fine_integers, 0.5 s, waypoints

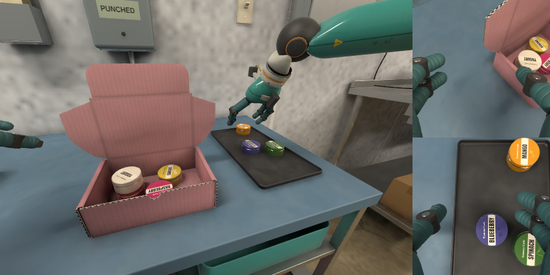R 610 -276 104, 55 7 -83, 11 -99 -1, 79, tips 0 -49 146, 12 47 146, -12 47 147. L 499 197 158, 62 -53 -57, -65 -76 0, 79, tips 0 49 145, 12 -48 147, -12 -48 147. Base. Head -17 25. Camera 195 -27 262, 87 -26 -42, -29 -96 0
60979,-27650,10390,-29648,-1532,-8988,7892,0,-4863,14551,1151,4749,14635,-1151,4731,14678,49945,19661,15834,23735,-8737,12404,7934,0,4864,14520,1152,-4780,14657,-1152,-4780,14657,0,0,0,-2951,4371

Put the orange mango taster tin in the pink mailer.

72256,-33788,8620,-30243,1506,-9272,7944,0,-4892,14550,1151,4784,14635,-1152,4766,14677,49944,19650,15836,23725,-8736,12406,7935,0,4868,14514,1151,-4769,14690,-1152,-4770,14690,8,2,-1,-2956,4367
